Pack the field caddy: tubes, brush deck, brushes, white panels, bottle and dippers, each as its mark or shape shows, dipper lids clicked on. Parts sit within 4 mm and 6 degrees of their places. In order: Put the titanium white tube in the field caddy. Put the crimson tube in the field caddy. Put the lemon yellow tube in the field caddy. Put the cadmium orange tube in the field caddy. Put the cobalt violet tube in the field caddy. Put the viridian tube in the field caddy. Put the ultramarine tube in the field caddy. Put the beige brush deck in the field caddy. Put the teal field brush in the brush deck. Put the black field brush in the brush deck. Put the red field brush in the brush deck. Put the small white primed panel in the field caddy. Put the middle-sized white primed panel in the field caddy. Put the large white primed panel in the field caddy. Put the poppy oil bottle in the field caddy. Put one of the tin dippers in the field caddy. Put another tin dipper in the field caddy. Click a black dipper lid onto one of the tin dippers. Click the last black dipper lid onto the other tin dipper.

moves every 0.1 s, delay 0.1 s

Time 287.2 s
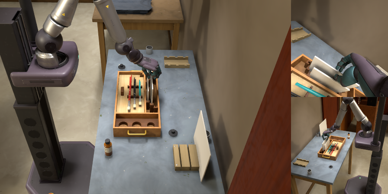C542 R509739549512599505599488504014t515532624i524562625m506561625r490541559l478540555e442611554

Rr500500502l501500502
Rr500500502
Rr500500502
Rr500500502l500500502
hold
Rr500500502
R499491499r500499501
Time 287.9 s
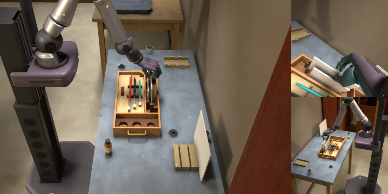C542 R509739549512599505599488504014t515532624i524562625m506562625r490541564l478539559e442611554

R499475498r500499501
R505464488
R514464470
R524472451499501500500
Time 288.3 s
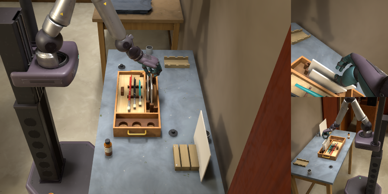C542 R510733549512599505599488504014t515532624i524562625m506562625r490540566l478540559e437607551

R532482436
R535489431
R534493432499501500500
R531494436e504515428
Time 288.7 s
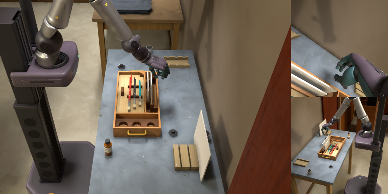C542 R519726531511599504599489504014t515532624i524562625m506562625r490540566l478540559e437606532

R526494445e500516436
R522494453e502513460
R520495459499501499500e508510486
R519496462
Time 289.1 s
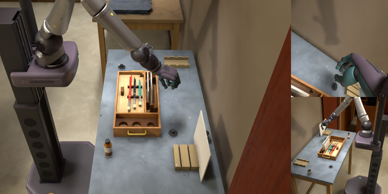C542 R529725512511599504599489503014t515532624i524562625m506562625r490540566l478540559e438610511

R523496454
R529495442499500500500
R534494432
R536494428498501500500e532530490
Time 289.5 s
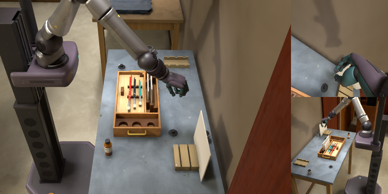C542 R537723497512599503599488502014t515532624i524562625m506562625r490540566l478540559e444614512

R537494427e531536483
R537494426e530541479
R536495427e531549475
R535497430499501500500e529555471
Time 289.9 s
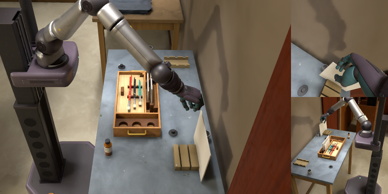C542 R550722473511599502599489502014t515532624i524562625m506562625r490540566l478540559e454625508

R527508447
R517519466
R508519484499500499500
hold
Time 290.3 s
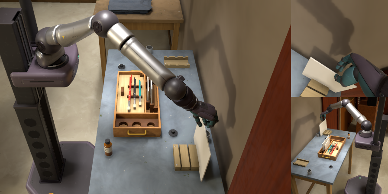C542 R560724453510599501599490501014t515532624i524562625m506562625r490540566l478540559e463642500

R500503499
hold
hold
hold
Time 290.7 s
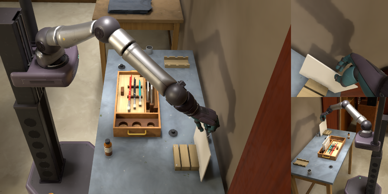C542 R561727452511599501599489502014t515532624i524562625m506562625r490540566l478540559e464645498

hold
hold
hold
R499498502
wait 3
R499510502
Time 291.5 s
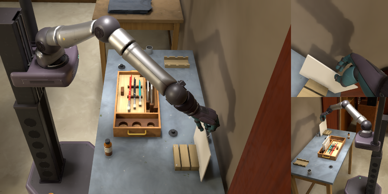C542 R561727452511599501599489501014t515532624i524562625m506562625r490540566l478540559e463645498

R499520503499500500500
R499522503
R499515502
hold
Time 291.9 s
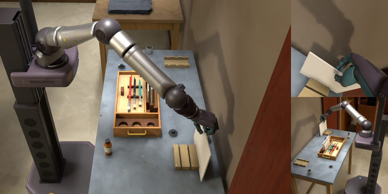C542 R561732453511599500599489502014t515532624i524562625m506562625r490540566l478540559e464647498

hold
hold
hold
Rt500504500i500496500m500495500
hold
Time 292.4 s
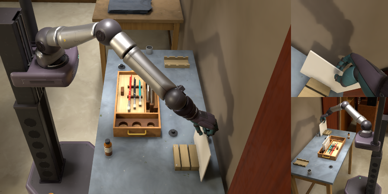C542 R561734453511599500599489502014t515532624i524562625m506562625r490540566l478540559e465647498

R499499501i500495500m500495500
Rt500503500i500495500m500495500
Rt500503500i500495500m500495500
Ri500495500m500495500
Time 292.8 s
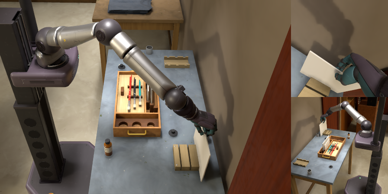C542 R561734453511599500599489502004t515536624i524556626m506555625r490540566l478540559e465647498

Rt500501499i500499499m500499499
Rt501507498i499498499m500498498r500500499l501500499
Rt501512496i499496498m500496497r500500497l501500497
Rt501512496m499495497
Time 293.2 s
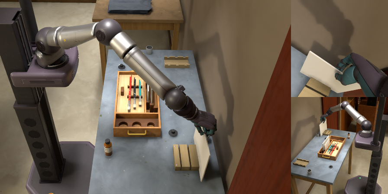C542 R561734453511599500599489502002t515537624i524554625m506554625r490540565l479540559e465648498

Rt501511496i499494498m499494497r500500497
Rr500500497l500500498
Rl500500498
Rr500500497l500501498
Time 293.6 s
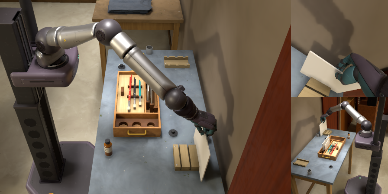C542 R561734453511599500599489502001t515538624i524554625m506554625r490540561l479540556e465648498

hold
Rr500501497l500501498
hold
R499493501
R498486501r499501498l500501498
R497475505
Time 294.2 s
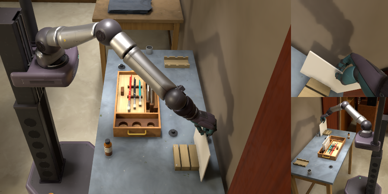C542 R561733453511599500599489502001t515538624i524554625m506554625r490541558l478541553e465647498

R494467510
R490461520r500502499
R485458530500501500500e483457522
R479461542
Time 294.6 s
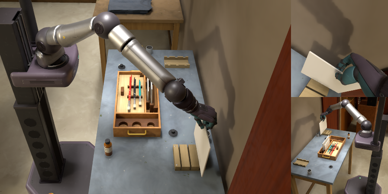C542 R560724455511599500599489501001t515538624i524554625m506554625r490542556l478542551e463640501

R474467552499501500500
R469477563
R466486570
R463493574499501500500e466459533
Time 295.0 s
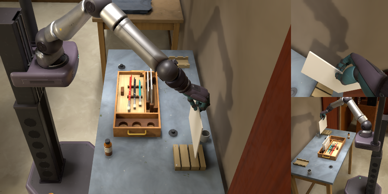C542 R552713471512599499599488500001t515538624i524554625m506554625r490543556l478542551e454623512

R462497575
R462499575
R462499575
R462500575499500501500
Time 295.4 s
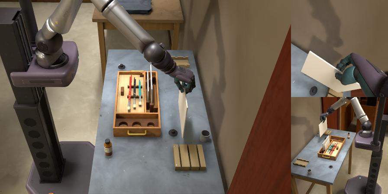C542 R541712495512599498599488499001t515538624i524554625m506554625r490543556l478542551e443610522

R462500574499501501500
R462500574
R463501573500501500500
R465504569500501500500
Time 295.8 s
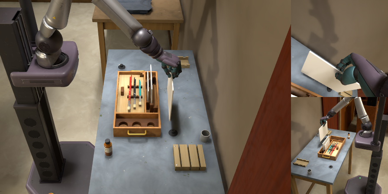C542 R528712520512599497599488499001t515538624i524554625m506554625r490543556l478542551e432603532

R467507562e483493516
R472509552
R478510542499500500500
R484510529
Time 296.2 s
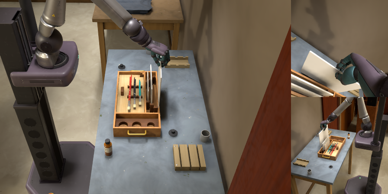C542 R518713542512599496599488498001t515538624i524554625m506554625r490543556l478542551e425600537

R490508518
R494505509
hold
hold
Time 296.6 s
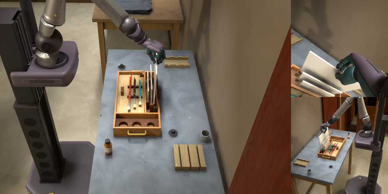C542 R514716550512599495599488498001t515538624i524554625m506554625r490543556l478542551e425600539

Ri498494497m500495498
hold
hold
hold
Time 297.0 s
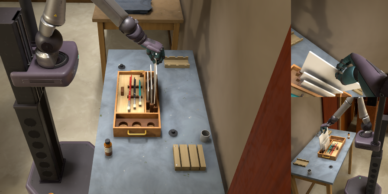C542 R514717551512599495599488498001t515538624i523553625m506554625r490543556l478542551e426600538

hold
R498500498
R498500497
hold
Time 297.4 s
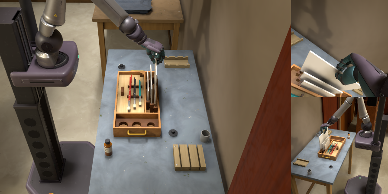C542 R514717551512599495599488498001t515538624i523553625m506554625r490543556l478542551e426600538

hold
hold
hold
Ri499494498m499494497l501499501
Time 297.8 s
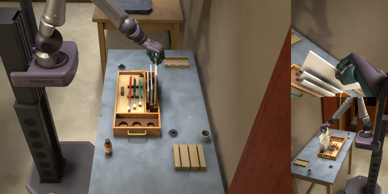C542 R514717550512599495599488498001t515538624i523553625m506554625r490543556l478542551e426600538

hold
hold
Rl501499501
hold
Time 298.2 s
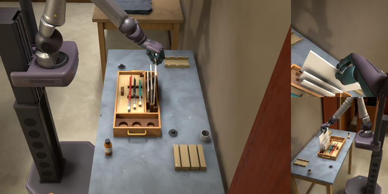C542 R514717550512599495599488498001t515538624i523553625m506553625r490543556l479541552e426600538

Rl501499501
hold
hold
hold
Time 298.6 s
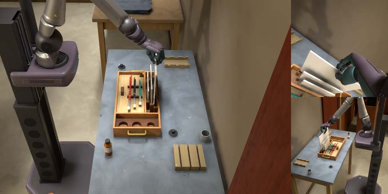C542 R514717550512599495599488498001t515538624i523553625m506553625r490543556l479540552e426600538

R500500500
R500501500500499500500
R500501500499498500500
R500501500499497500500
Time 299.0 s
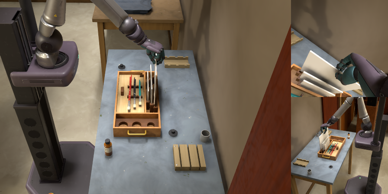C542 R514717550512599495599488498001t515538624i523553625m506553625r490543556l479540552e426600538

R500500500499497500500
R500500500
R500500500500498500500
hold
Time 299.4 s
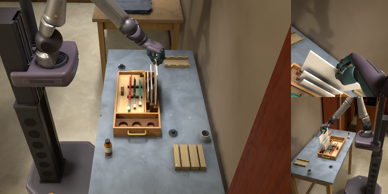C542 R514718550511599495599489501001t515538624i523553625m506553625r490543556l479540552e427601537

hold
hold
hold
hold
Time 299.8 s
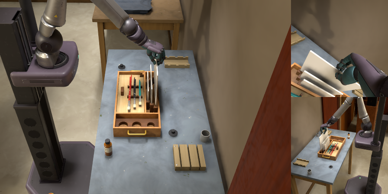C542 R514718551511599495599489502001t515538624i523553625m506553625r490543556l479540552e427601537

hold
hold
R499500499499500499500
hold
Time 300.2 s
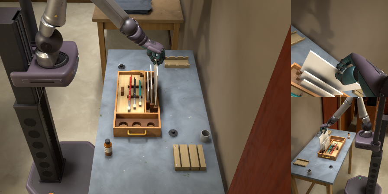C542 R514718551511599495599489502001t515538624i523553625m506553625r490543556l479540552e427601537

R498500500499500500500
R498502500
R499504500
R499506501
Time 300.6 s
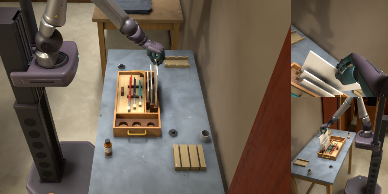C542 R514718551512599494599488503001t515538624i523553625m506553625r490543556l479540552e427601537

R499506502
R499507502
R499508501
hold
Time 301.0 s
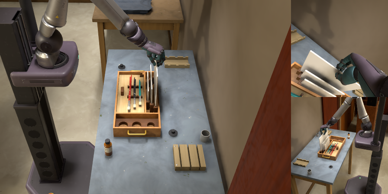C542 R514721551512599494599489503001t515538624i523553625m506553625r490543556l479540552e430602536

R499503499
hold
hold
hold
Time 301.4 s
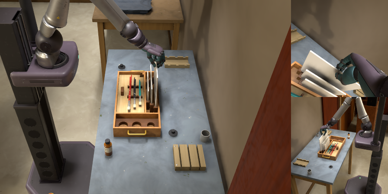C542 R514722551512599494599489503001t515538624i523553625m506553625r490543556l479540552e432603535

hold
hold
R498511497501500500500
R498522494502500499500
R498530493503500499500
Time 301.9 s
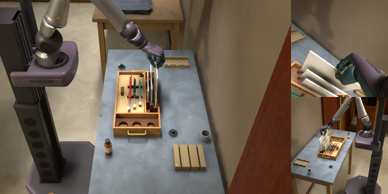C542 R514724551512599494599489503001t515538624i523553625m506553625r490543556l479540552e432603535

R499528493504499499500
R498519496
hold
hold
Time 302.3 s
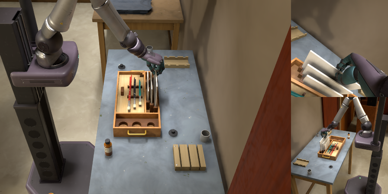C542 R514733549512599497599488503001t515538624i523553625m506553625r490543556l479540552e441609525

hold
hold
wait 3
R500498500
hold
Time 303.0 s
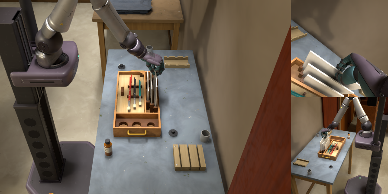C542 R514733550512599498599488503001t515538624i523553625m506553625r490543556l479540552e442609524

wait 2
Rt501508497i499495498m500496498l500499501
Rt500503499i500498499m500499499l500500501
Rt500499500i500501500m500501500l500501500
Rt500497500i500504500m500503500l500501500
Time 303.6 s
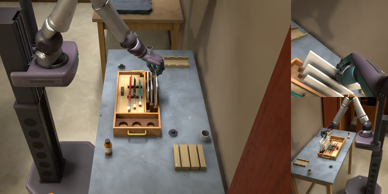C542 R514733550512599498599488503002t515537624i524554625m506554625r490543556l479539553e442609525

Rt500496500i500505500m500505500
Ri500504500
Ri500504500m500505500r500498503l500500502
Ri500503500r500499503l500500503
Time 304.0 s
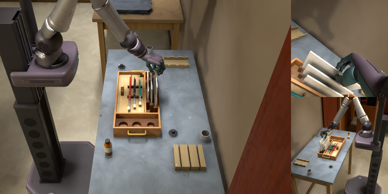C542 R514733550512599498599488503010t515533624i524559625m506559625r490543556l478540553e441609525

Rr500498506l501499503
Rr500499504l501500502
Rl500500502
Rr500500502l500500502
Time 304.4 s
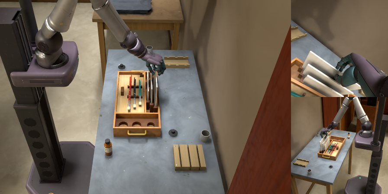C542 R514733550512599498599488503013t515533624i524561625m506561625r490541562l478540556e442609525

Rr500500502
Rr500500502l501500502
Rr500500502
R498491499t500487500i500513500m500513500
R498476499500501500500r500500501l500499501e477485516
R492468489501505500500r500499501e466479518
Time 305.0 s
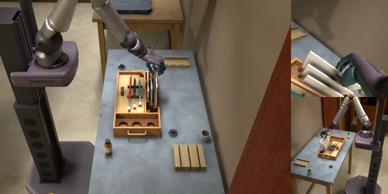C542 R514733550512599498599488503018t515530624i524564625m506564625r490541565l479540559e441609525

R483473472502512501500t500495500
R472487453503519502500
R465501440503524502500
R461510433503527502500
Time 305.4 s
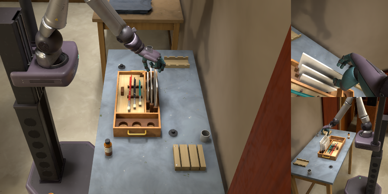C542 R510724543511599498599489492040t515519624i524574625m506574625r490540566l478539560e430602529

R459515431503528502500
R458516431503529502500e493500487
R458517431502529503500
R458517431502529503500
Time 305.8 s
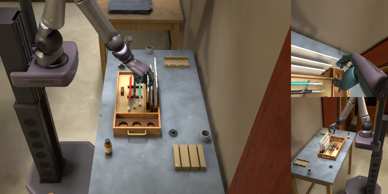C542 R497728520509600499592492461040t515519624i524574625m506574625r490540566l478539560e425601523

R458517431502529503500
R458517431502529502500
R458517431501529502500e500508471
R458517431501528503500
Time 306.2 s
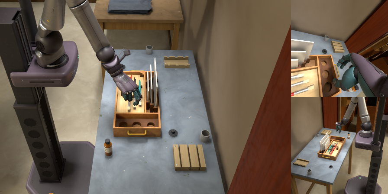C542 R484734497505600499574496433040t515519624i524574625m506574625r490540566l478539560e425602518

R459517431501529503500
R459517432501528503500
R460519434500528503500
R466523445500523502500
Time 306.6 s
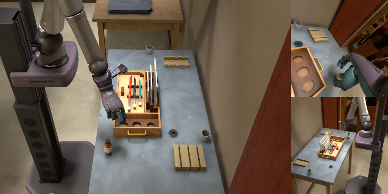C542 R470740474502600500548499412040t515519624i524574625m506574625r490540566l478539560e425606508

R477529462500516502500
R487527480500509501500e508522465
R495518492e504515476
hold
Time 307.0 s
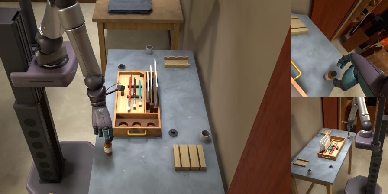C542 R461749459500600501528501404040t515519624i524574625m506574625r490540566l478539560e429612497

hold
hold
hold
hold
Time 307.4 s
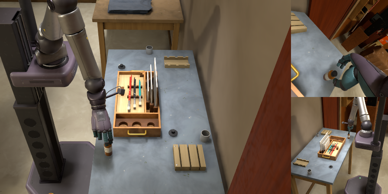C542 R461751459500600500527500404040t515519624i524574625m506574625r490540566l478539560e429614494

hold
hold
R499500501
hold
R499500502
hold
R499499501
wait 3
R499509500t500505500i500496500m500495500e499509487
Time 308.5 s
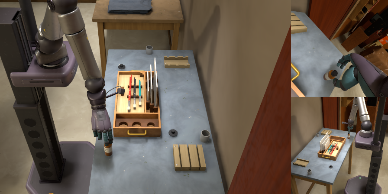C542 R461751459500600500527500404040t515519624i524574625m506574625r490540566l478539560e429614494

R499517501e499518476
R499518500i500496500e497519473
R499513500t500503500i500496500m500495500e496514479
Rt500503500i500496500
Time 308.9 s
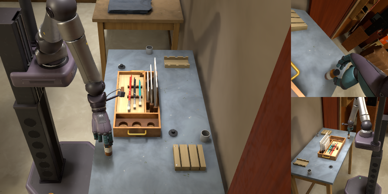C542 R461755459500600500527500404031t515524624i524570625m506569625r490540566l478539560e429618488

Ri500496500m500495500
Rt500503500i500496500m500495500
Rt500503500i500496500m500495500
Rt500503500i500496500m500495500
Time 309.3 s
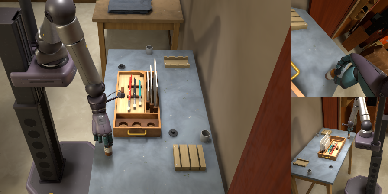C542 R461757459500600500527500404022t515527624i524565625m506563625r490540566l478539560e428620485

Rt500504500i500496500m500495500
Rt500504500i500496500m500495500
Rt500499500i500501500m501500500
Rt500505499i499498500m500498499
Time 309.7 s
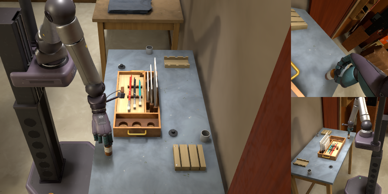C542 R461756459500600500527500404016t515529624i524561625m506558626r490540566l478539560e428620485

Rt501511497i499496498m500496497r500500497l501501498
Rt501512496i499495498m499495497
Rt501511497i499495498r500500497l501501497
Rt501511497i499493498m500494498r500500497
